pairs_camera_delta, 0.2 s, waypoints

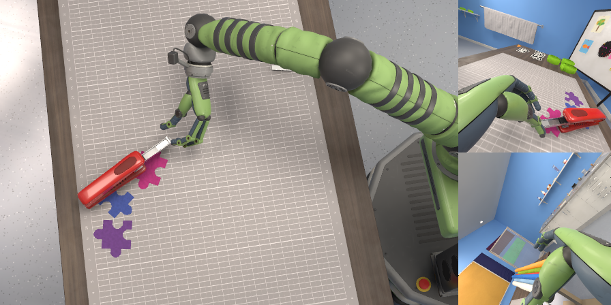R 725 -552 1724, -99 12 -5, -13 -96 24, 118, tips 15 -28 141, 23 110 144, 6 110 144. L -135 -48 1789, -59 62 52, -61 -76 21, 32, tips 14 -17 147, 24 -65 144, 6 -65 144. Camera 1775, 3 -29 -96

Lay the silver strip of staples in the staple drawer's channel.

R: position x=+0 y=+0 z=+0 rotation rx=+0.1 ry=-0.1 rz=+0.0 | L: position x=+0 y=+0 z=-1 grip=+1 thumb thumb_x=+0 thumb_y=+0 thumb_z=+0 index index_x=+0 index_y=-1 index_z=+0 middle middle_x=+0 middle_y=+0 middle_z=+0
